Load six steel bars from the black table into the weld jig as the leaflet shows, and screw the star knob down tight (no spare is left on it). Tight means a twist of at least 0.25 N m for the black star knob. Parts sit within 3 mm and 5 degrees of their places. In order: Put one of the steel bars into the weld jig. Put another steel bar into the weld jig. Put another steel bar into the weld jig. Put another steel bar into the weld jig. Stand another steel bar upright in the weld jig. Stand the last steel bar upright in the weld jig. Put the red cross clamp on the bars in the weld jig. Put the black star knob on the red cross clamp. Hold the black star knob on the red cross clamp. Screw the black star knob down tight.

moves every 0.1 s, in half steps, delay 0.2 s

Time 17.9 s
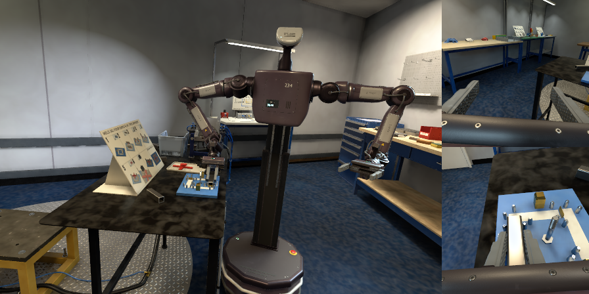C513 R498607525498556417400500503025e455513608 L639571480422507438438504578110e706494539

hold
hold
R499492504
R499472506500502498500
R495456515502506491500
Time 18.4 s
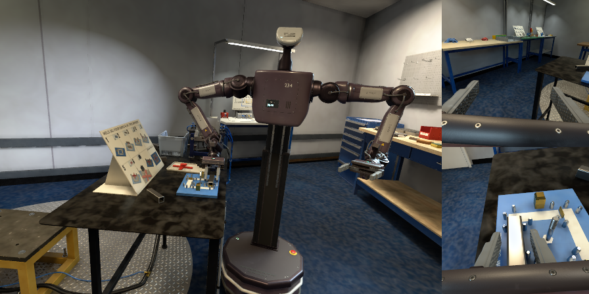C513 R498607525498556417400500503044e455513608 L639571480422507438438504578110e706494539

R478456546510520473500
R461466577518534455500
R448474592522544444500
R439478597521550442500
R431480599522554444500
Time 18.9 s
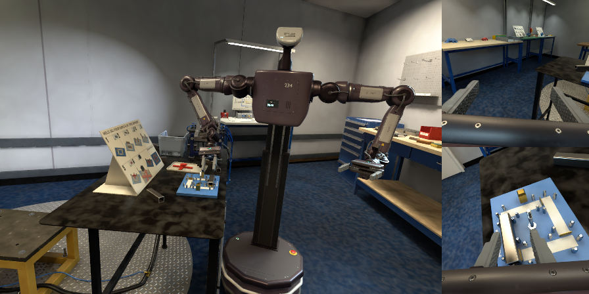C513 R492597536497564424406523523044e455498618 L639571480422507438438504578110e706494538

R426482598524558447500e556400557
R422484595525560449500e559416548
R417486592523560451500
R411488593522562456500
R408488590523562460500
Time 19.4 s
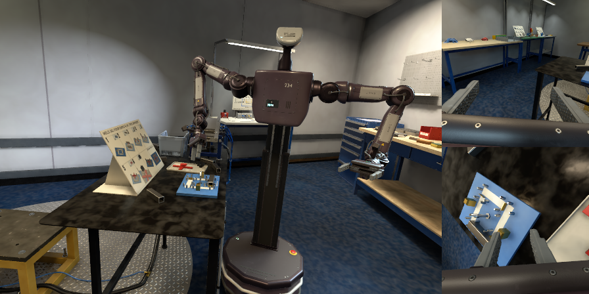C513 R472592563498581441453551572044e468469635 L639571480422507438438504578110e706494539

R407488586522562464500
R407490584521564468500
R404490582522564472500e508496506
R401490579523562474500e499506502
R399490577522562478500
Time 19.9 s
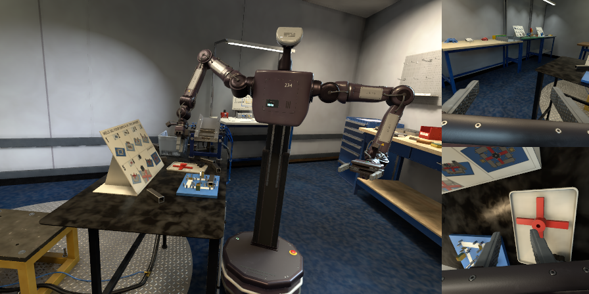C513 R447589587499592460520539590044e477458638 L639571480422507438438504578110e706494539

R401492575520562481500
R398494571521562485500
R395494570522560487500
R395496568520560489500
R394498566519558492500
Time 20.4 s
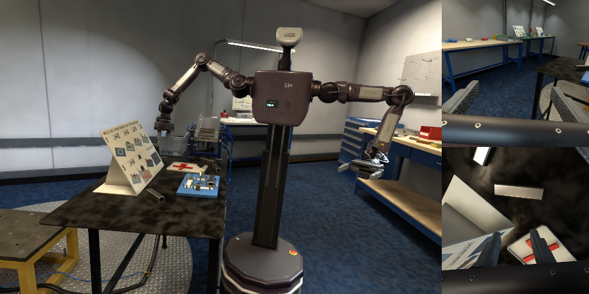C513 R418586607499598480574514566044e473462636 L639571480422507438438504578110e706494538

R392500565519556495500
R399508559520552497500
R426534542514538499500
R456558525508522500500
R482562512504510501500
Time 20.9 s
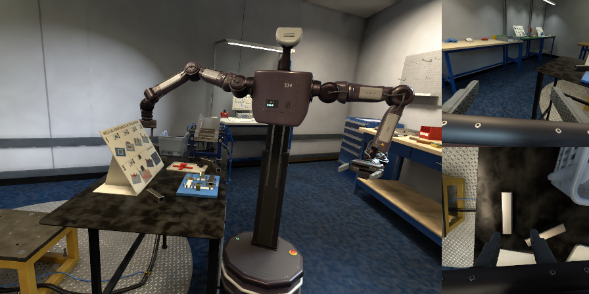C513 R390588623500600497598500520044e460478625 L639571480422507438438505578110e706494539

R497552505
R502526501
R502506500
hold
hold
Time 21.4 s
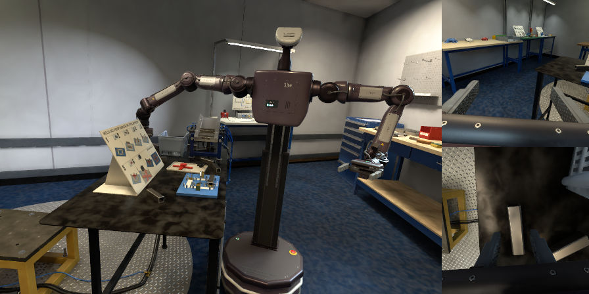C513 R386600626501600500599499513044e456493618 L639571480422507438438505578110e706494539

hold
hold
R505498503
hold
hold
R502502501
